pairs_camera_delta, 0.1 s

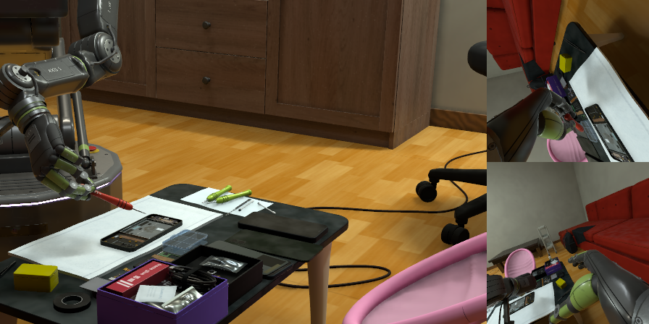R -568 -84 1221, 84 45 30, 31 6 -95, 96, tips 15 -12 123, 21 106 124, 4 106 125, -13 107 122, -28 104 102. L -266 43 1311, 78 55 30, 6 -54 84, 0, tips 15 -40 124, 24 -57 126, 6 -53 124, -10 -43 56, -22 -42 51. Camera 796, 2 -96 -28

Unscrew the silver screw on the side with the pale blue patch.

R: position x=+0 y=+0 z=+0 rotation rx=-0.1 ry=+0.0 rz=+0.0 | L: position x=+9 y=-13 z=+4 rotation rx=+8.6 ry=-3.8 rz=+6.3 grip=-1 thumb thumb_x=+1 thumb_y=-10 thumb_z=-4 index index_x=-2 index_y=+8 index_z=-3 middle middle_x=+0 middle_y=+1 middle_z=-1 ring ring_x=+0 ring_y=+0 ring_z=+0 little little_x=+0 little_y=+0 little_z=+0
